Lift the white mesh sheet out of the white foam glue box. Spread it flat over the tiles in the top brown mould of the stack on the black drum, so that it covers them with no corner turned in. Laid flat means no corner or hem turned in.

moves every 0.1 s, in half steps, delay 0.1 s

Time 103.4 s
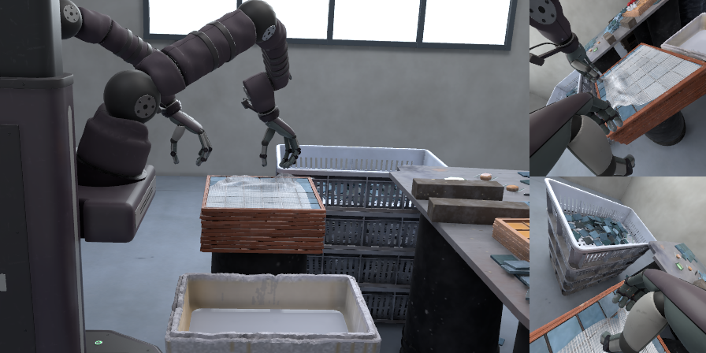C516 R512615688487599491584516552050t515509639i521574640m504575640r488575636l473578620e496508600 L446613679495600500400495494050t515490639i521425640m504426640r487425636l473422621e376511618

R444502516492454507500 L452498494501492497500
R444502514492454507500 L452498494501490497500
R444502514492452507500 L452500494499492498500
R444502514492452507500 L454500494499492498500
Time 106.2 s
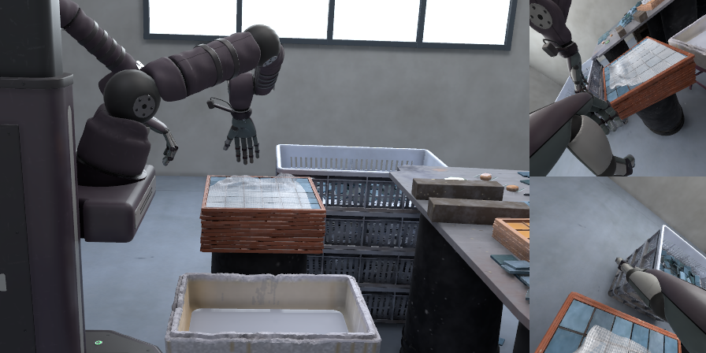C516 R483617695495594467514534593028t565617582i527655615m504666621r482656617l460630602e499522606 L422613677499600500402499479050t515490639i521425640m504426640r487425636l473422621e357498619

Rt490465516i489418532m500390506r505410517l504455519
Rt476451510i495406515m502385459r508380474l513409499
Rt464447497i498441502m503427436r507409440l517412458
Rt471462492r504466441l513450448
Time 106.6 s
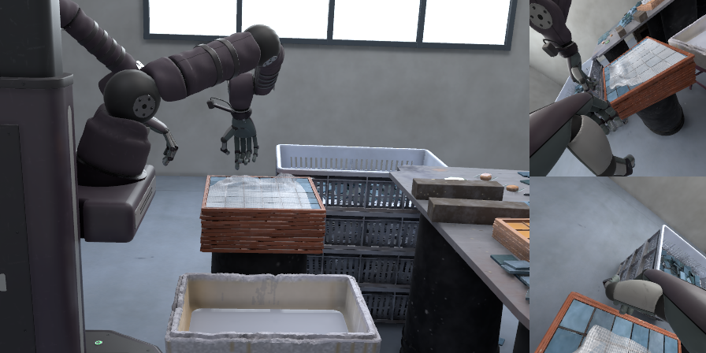C516 R482617695495594467514534593000t546576598i515562646m505543610r489545615l468558613e499522606 L422613677499600500402499479050t515490639i521425640m504426640r487425636l473422621e357498619

Rt483480492i500495498m501497484l506489467
Rt495494497i500495498r500501491
Rt498498498i500495498m500500498l501501494
R499502498t498499499i500495498m500500499l500501496
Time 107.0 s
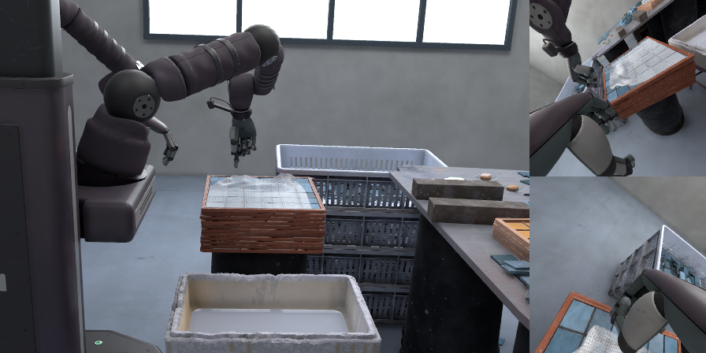C516 R483617695495594467514534593000t523548590i515548643m507535581r491532571l478531567e499522606 L422613677499600500402499479050t515490639i521425640m504426640r487425636l473422621e357498619

R501508496i501495498
R503518495500498500500
R502526493
R502530493498498501500
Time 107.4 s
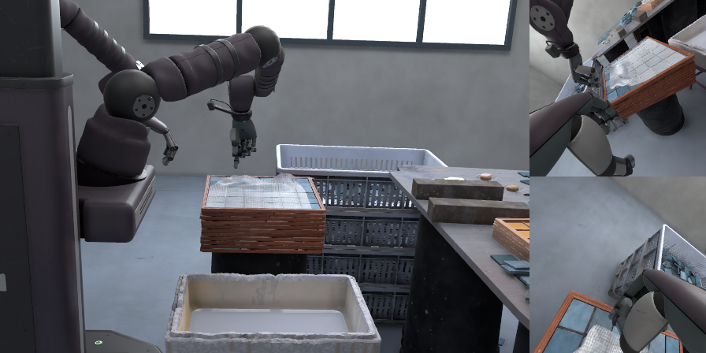C516 R483619695495594467514534593000t522547589i516543641m507535580r491532570l478532563e499523606 L422613677499600500402499479050t515490639i521425640m504426640r487425636l473422621e357498619

R504530492
R504524492
R503520495
R501512496
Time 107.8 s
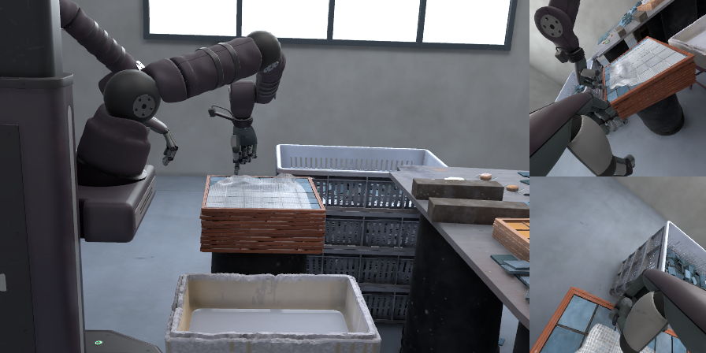C516 R484624694495594466513535593000t522547589i516543641m507535580r491532570l478532563e500525606 L422613677499600500402499479050t515490639i521425640m504426640r487425636l473422621e357498619

hold
hold
hold
R499500496
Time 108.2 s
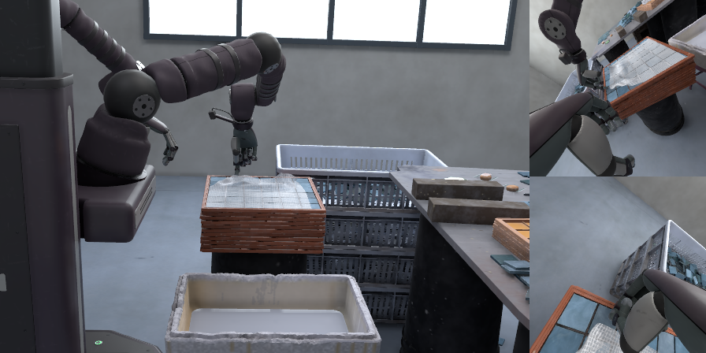C516 R484625693495594466513535593000t522547589i516543641m507535580r491532570l478532563e500526606 L422613677499600500402499479050t515490639i521425640m504426640r487425636l473422621e357498619

R500502494
R499502490
R498502486
R496500482
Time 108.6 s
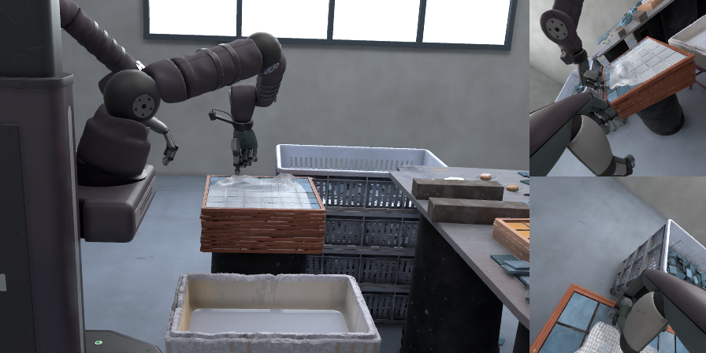C516 R484626693495594466513535593000t522547589i516543641m507535580r491532570l478532563e500526606 L422613677499600500402499479050t515490639i521425640m504426640r487425636l473422621e357498619

R495500478
R497498478
R497498476
R496498474
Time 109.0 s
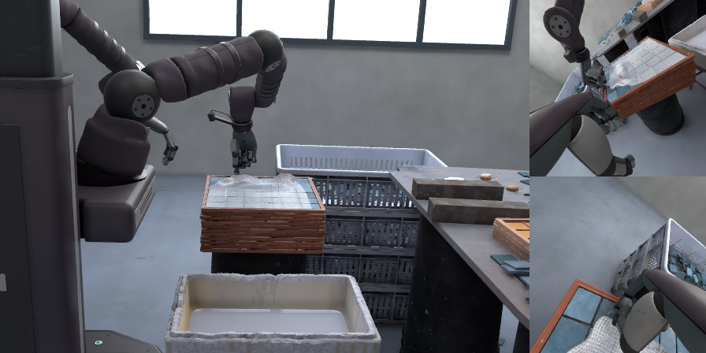C516 R483626690495594466513535593000t522547589i516542641m507535580r491532570l478532563e501525604 L422613677499600500402499479050t515490639i521425640m504426640r487425636l473422621e357498619

R494498475
R494496475
R495496478
R497496484
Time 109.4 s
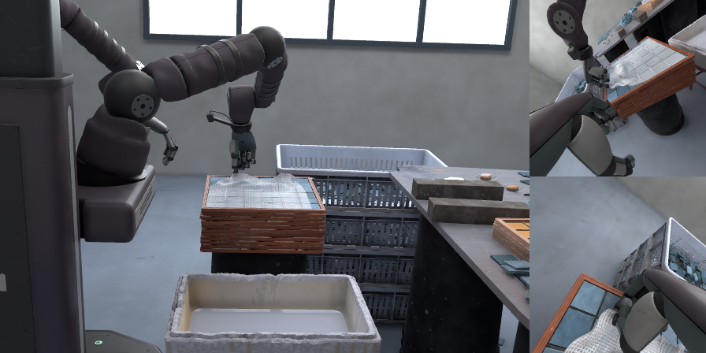C516 R483626686495594466513535593000t522547589i516542641m507535580r491532570l478532563e502523602 L422613677499600500402499479050t515490639i521425640m504426640r487425636l473422621e357498619

hold
hold
hold
R494496500
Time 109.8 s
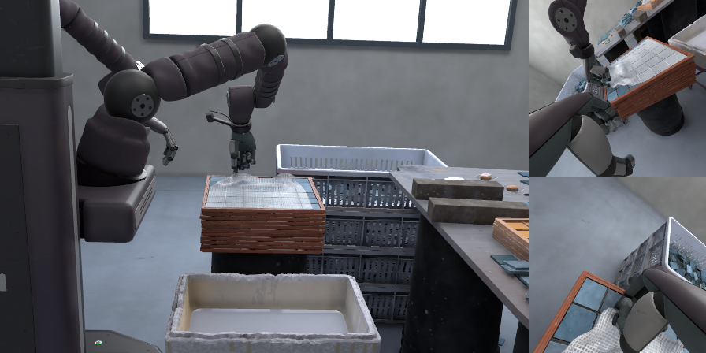C516 R483626684495594466513534593000t522547589i516542641m507535580r491532570l478532563e502521601 L422613677499600500402499479050t515490639i521425640m504426640r487425636l473422621e357498619

R488492502
R478488505
R471482507
R466480506
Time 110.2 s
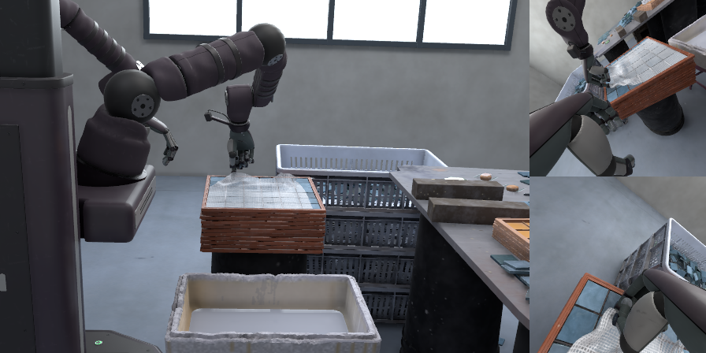C516 R481625685495594466513535593000t522547589i516542641m507535580r491532570l478532563e502521601 L422613677499600500402499479050t515490639i521425640m504426640r487425636l473422621e357498619

R464480507
R463480508
R463480508
R463480510
